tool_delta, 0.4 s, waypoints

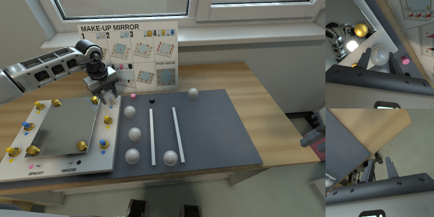R 404 354 155, 0 100 0, 93 0 -37, 30. L -227 444 405, 0 100 0, 72 0 69, 45. Base. Head 5 52. Camera 509, 0 79 62, 100 0 0

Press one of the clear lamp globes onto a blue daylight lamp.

R500500500 L501502501500500500490 B500500500
